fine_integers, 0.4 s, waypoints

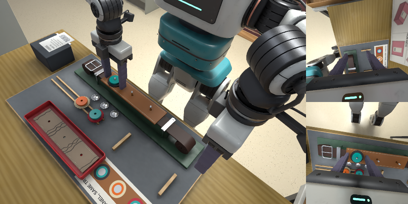R 398 -82 87, 0 0 -100, 3 100 0, 65. L 469 309 202, 0 0 -100, 100 -3 0, 74. Base. Camera 703 304 602, -50 -35 -79, -65 76 7
39755,-8192,8702,-465,-31386,57,6527,46942,30876,20195,22544,21821,-37,7415,0,0,0

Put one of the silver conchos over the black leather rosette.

41115,-8862,11894,-464,-31390,56,4027,46941,30876,20195,22563,21828,34,7415,-46,-3,2
